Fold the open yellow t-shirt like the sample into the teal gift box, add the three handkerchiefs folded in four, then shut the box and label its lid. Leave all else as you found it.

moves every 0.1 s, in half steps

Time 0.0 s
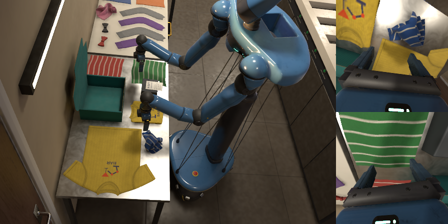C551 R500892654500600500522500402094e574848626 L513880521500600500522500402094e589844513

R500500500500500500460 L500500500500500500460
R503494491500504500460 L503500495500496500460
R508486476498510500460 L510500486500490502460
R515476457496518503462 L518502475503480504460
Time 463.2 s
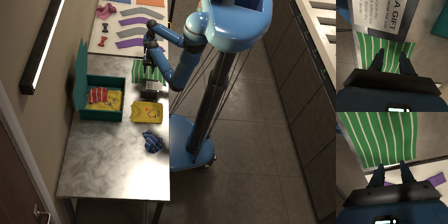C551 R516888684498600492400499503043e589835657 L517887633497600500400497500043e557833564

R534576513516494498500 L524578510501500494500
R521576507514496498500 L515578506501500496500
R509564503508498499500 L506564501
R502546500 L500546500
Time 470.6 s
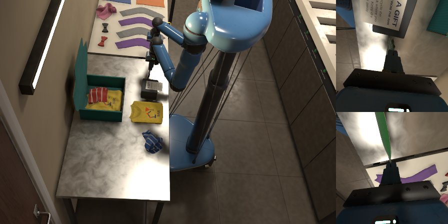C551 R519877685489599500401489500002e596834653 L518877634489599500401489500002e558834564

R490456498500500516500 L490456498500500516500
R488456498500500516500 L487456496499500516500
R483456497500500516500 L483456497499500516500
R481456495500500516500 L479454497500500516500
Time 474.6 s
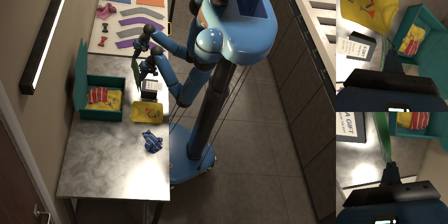C551 R491858638467594492409466477002e582834629 L503857589467594492409466477002e567833534

hold
hold
hold
hold
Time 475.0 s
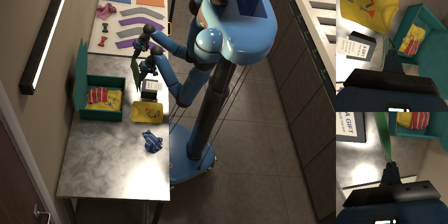C551 R491858638467594492409466477002e582834630 L503857589467594492409466477002e567833535

hold
hold
hold
hold
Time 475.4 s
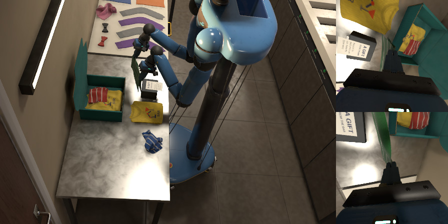C551 R491858639467594492409466477002e582834630 L503857589467594492409466477002e567833535

hold
hold
hold
R496494500498504500500 L490492501500502502500
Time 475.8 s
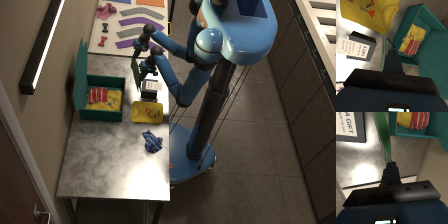C551 R491858638467594492409466477002e582834630 L503857589467594492409466478002e567833535

R490486499496510500500 L478484500500502504500
R484478499494516499500 L466476499501504506500
R480474496492520499500 L456472496501506508500
R476476494490522499500 L452470496501506508500
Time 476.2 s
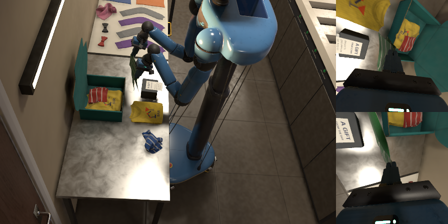C551 R487853638466594491407466491002e578835630 L495852588462592494410462481002e564833537

R475480492490520499500 L454472494501506508500
R475486492490516499500 L458474494503500506500
R473490490490512499500 L460476494507490507500
R469494487490508499500 L463480491512480505500
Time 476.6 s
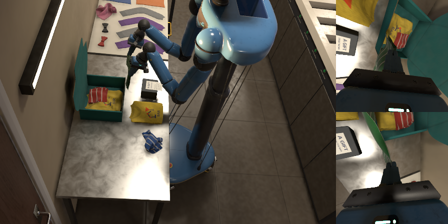C551 R481850636466593488406467504002e571835632 L486847587458591497412458476002e560832539

R467496483490504497500 L463482489516472501500
R466496479490500497500 L463484487516470499500
R464496477492498497500 L463486483516470501500
R464496475492500497500 L465486483516470501500
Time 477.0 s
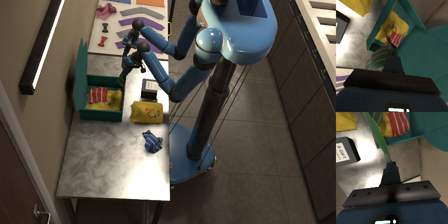C551 R473849631469593482405469507002e562834633 L477843584458591498421462452002e555831540

R464496473490500499500 L467486483516468501500
R466498475490500499500 L469486483516468501500
R466498475490500497500 L471486485518470500500
R466498475490500497500 L473488488518470500500
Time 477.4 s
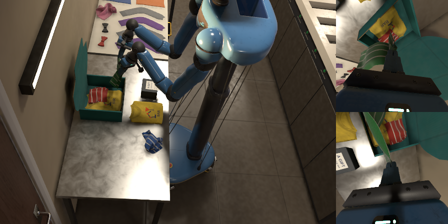C551 R466849625471592475404472509002e554832633 L471840580458591500435470430002e551830541

R468500475490500497500 L473488488516470499500
R470502475490500497500 L475486490516470497500
R470504475488500497500 L477486490518470498500
R468506475488500497500 L477486490518470498500
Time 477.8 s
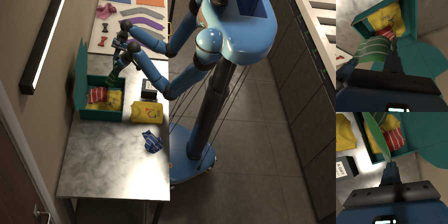C551 R459850619473591468404475511002e548830633 L465838578459591503453481414002e546828541

R470506473488500497500 L479488490518470498500
R472508473488500497500 L479490490518470498500
R472508475490500499500 L481492492516472497500
R476508476490500499500 L483494492516472497500
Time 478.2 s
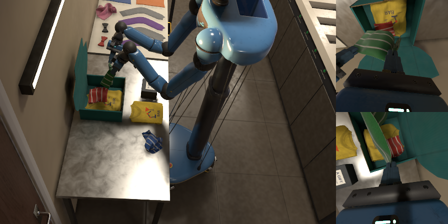C551 R452852614475588460403478513002e542828633 L460836576460592506473494404002e543827541

R478508476488500497500 L485496493518470498500
R478510478488500497500 L486496495516470495500
R478510478490500497500 L486498495514470495500
R480510478490500497500 L486500495514470495500
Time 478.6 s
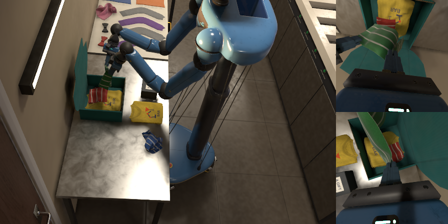C551 R447854608478586453403482514002e538827632 L457835575461592508497507400002e540826541

R480512478490500497500 L489500493517468493500
R480512478490500497500 L491498493517468493500
R482512478488500497500 L490500495514470495500
R484512478488502497500 L490500497514470495500
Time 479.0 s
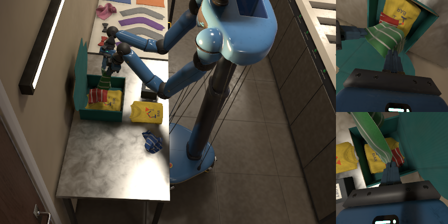C551 R443857604480582446402486516002e534825632 L455835573463593510521518404002e538825540

R486512479490502497500 L490498497517470493500
R488512481490500499500 L492498497517470493500
R489510483490500499500 L494500497514470495500
R491510485490500497500 L494500499514470495500
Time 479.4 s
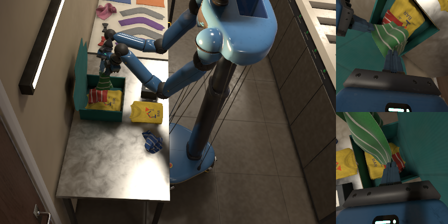C551 R440860599481578440402489517002e531823632 L453835573465593513543528414002e536824540

R493510483488500497500 L494498499515468493500
R493510485488500497500 L494498499513468491500
R495508488490500497500 L494500499513470491500
R495508488490500497500 L496500500513470493500
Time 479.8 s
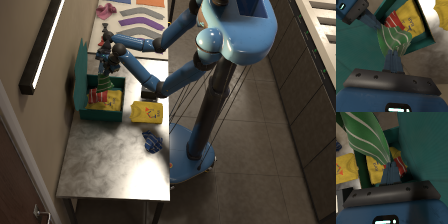C551 R439862596483573434402493517002e529822632 L451835573467593514564533430002e534823540

R495508486490500497500 L496500500513468493500
R495506488490500497500 L496498500513468493500
R497506488488500497500 L498498500513470491500
R497506490488500497500 L498500500513470491500
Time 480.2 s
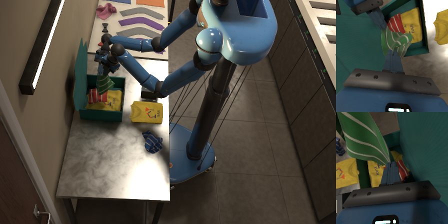C551 R438864593485568428402497518002e527821632 L451835573470594516580534451002e532822539

R499506490490500497500 L498500502513470493500
R499506492492500497500 L498498502511474495500
R501504494494500497500 L498498500508482497500
L500500498504492498500
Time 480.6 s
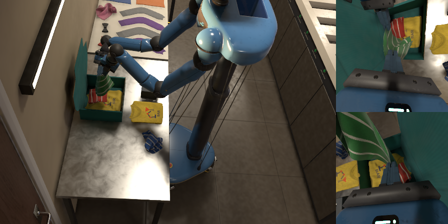C551 R438865592486564425402500518002e525820633 L450835573470594517588534468002e532822539

L502500498
hold
hold
hold
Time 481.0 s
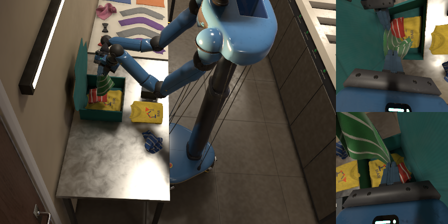C551 R438865592486564425402500518002e525820633 L450835573470594517588534468002e532822539

hold
R500500498
L500500498500498500500
hold
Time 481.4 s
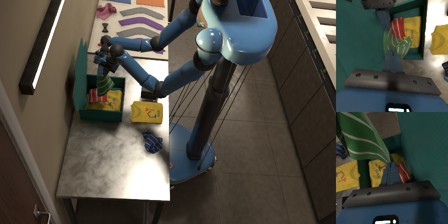C551 R438865591486564425402500518002e525820633 L450835573470594517589534469002e532822539

hold
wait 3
R502500500500500500532
hold
hold
